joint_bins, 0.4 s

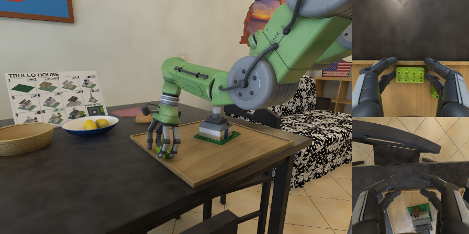R joints 20 -13 70 54 122 146 -77, 477 -338 151, 0 0 -100, -100 2 0, 45, tips 18 -30 146, 18 30 147, -18 30 146, -18 -30 147. L joints -2 -33 57 75 124 121 -42, 396 247 31, 0 24 -97, 100 -1 0, 56, tips 19 36 147, 18 -35 147, -18 -39 147, -18 38 147. Torso joints 702. Base. Camera -137 540 303, 80 -54 -26, -56 -83 -1

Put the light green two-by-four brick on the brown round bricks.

128 128 128 128 128 128 128 90 128 128 128 128 128 128 128 128 128 128 128 128 127 126 133 129 124 134 124 117 128 128 128 128 128 128 128 130 128 128 127 128 128 128 128 128
